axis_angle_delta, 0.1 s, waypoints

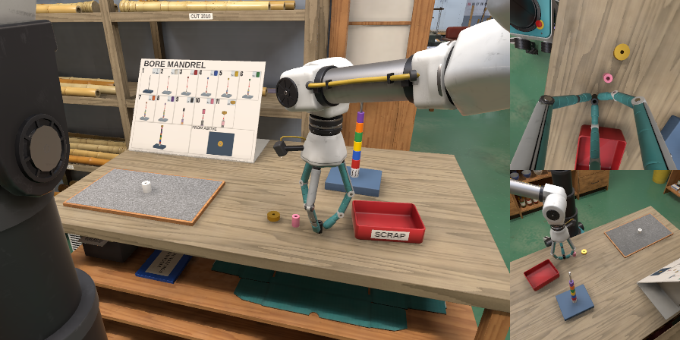R 429 -290 779, 0 0 -100, 92 -38 0, 15, tips 0 -14 198, 12 6 199, -12 7 198. Camera -212 -249 1210, 89 12 -43, 13 -99 -2

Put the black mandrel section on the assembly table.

position: 0.1 -0.1 2.4; rotation: -0.02 0.00 1.00 0.7; gripper: 3.7; thumb: 0.0 -1.4 0.1; index: 1.2 0.7 0.1; middle: -1.1 0.7 0.1
